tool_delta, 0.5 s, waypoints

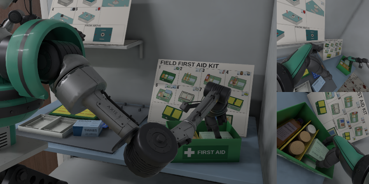R 265 441 895, 26 97 0, -1 1 100, 61, tips 15 6 124, 23 82 125, 7 82 126, -10 43 56, -22 42 51. L -262 121 1111, 71 55 -43, -55 7 -83, 96, tips 15 12 123, 21 -106 124, 4 -106 125, -13 -107 122, -28 -104 102. Base. Camera 507, 0 29 96, 100 1 0

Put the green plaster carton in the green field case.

R507500524500499500485t500512500i499493500m500495499r500499500l500500500 L500500500 B500500500
